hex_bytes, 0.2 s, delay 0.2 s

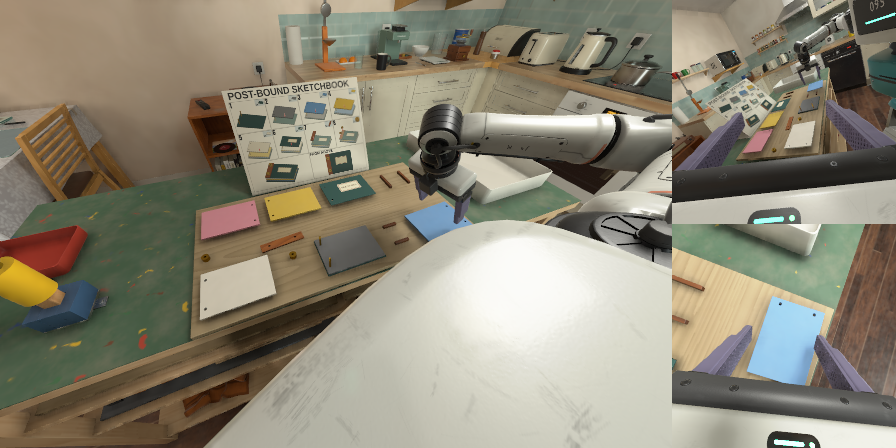R 271 387 437, 39 88 27, 57 0 -82, 98. L -399 209 45, 74 7 67, 63 27 -73, 128. Base. Head -45 46. Camera 461, 0 72 69, 100 0 0

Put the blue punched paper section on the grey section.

8198278167B37FD89A15B800800800800800800000800800800800800
